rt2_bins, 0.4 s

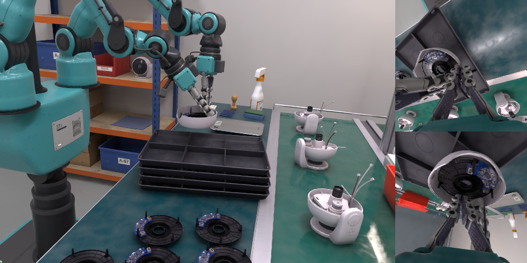R 611 -13 188, 54 31 -78, -50 87 0, 3. L 592 28 188, -1 -9 -100, 21 97 -9, 1. Camera 805 -972 477, -21 91 -34, 97 25 5

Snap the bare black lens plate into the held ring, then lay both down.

0 128 128 122 128 128 128 255 128 128 128 128 128 128 255
